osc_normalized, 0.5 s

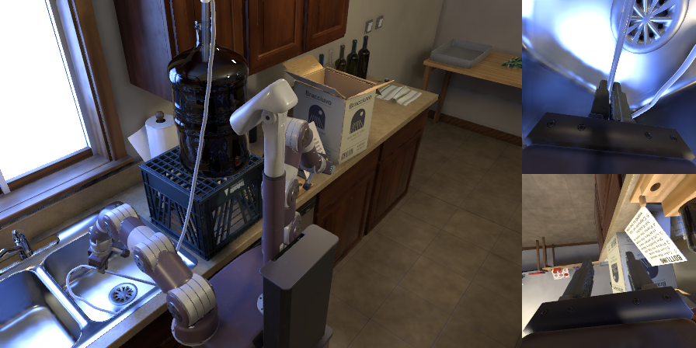R 163 -588 1103, 20 -78 -59, 97 25 0, 54. L 638 177 824, 27 4 -96, -44 89 -8, 9. Base. Camera -533 581 2012, 54 -61 -57, -75 -66 -1

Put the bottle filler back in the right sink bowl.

[0.000, 0.000, 0.000, 0.000, 0.000, 0.000, -0.15, -0.032, 0.033, -0.348, 0.038, 0.182, 0.063, 1.00, 0.000, 0.000, 0.000]
